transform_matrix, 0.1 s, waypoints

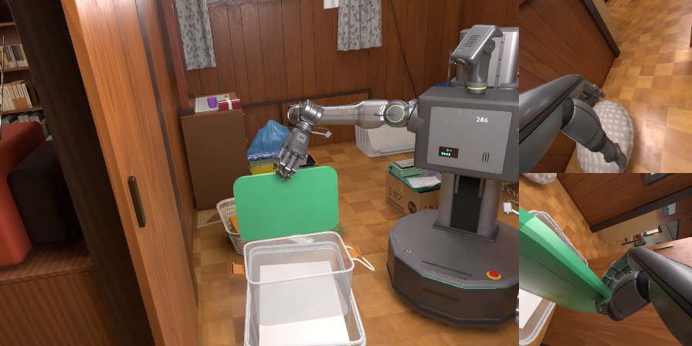R 563 -503 720, 33 -42 -85, 85 52 7, 27, tips 18 33 148, 25 78 149, 5 78 149, -15 78 145, -33 81 130. L 728 265 613, 0 0 -100, -100 0 0, 114, tips 18 13 147, 25 -124 148, 5 -125 149, -15 -125 145, -33 -123 122. Camera 1636 245 1311, -71 -58 -40, -60 80 -9
right matrix: -0.416 0.849 0.326 0.563 0.740 0.525 -0.421 -0.503 -0.528 0.066 -0.846 0.720; gripper: 0.027; thumb: 0.018 0.033 0.148; index: 0.025 0.078 0.149; middle: 0.005 0.078 0.149; ring: -0.015 0.078 0.145; little: -0.033 0.081 0.130
left matrix: 0.000 -1.000 -0.002 0.728 -1.000 0.000 0.002 0.265 -0.002 0.002 -1.000 0.613; gripper: 0.114; thumb: 0.018 0.013 0.147; index: 0.025 -0.124 0.148; middle: 0.005 -0.125 0.149; ring: -0.015 -0.125 0.145; little: -0.033 -0.123 0.122

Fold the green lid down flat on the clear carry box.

right matrix: -0.604 0.718 0.346 0.615 0.683 0.690 -0.239 -0.464 -0.410 0.092 -0.907 0.709; gripper: 0.031; thumb: 0.018 0.032 0.148; index: 0.025 0.080 0.149; middle: 0.005 0.080 0.148; ring: -0.015 0.081 0.145; little: -0.033 0.083 0.130
left matrix: 0.000 -1.000 -0.001 0.728 -1.000 0.000 0.001 0.265 -0.001 0.001 -1.000 0.612
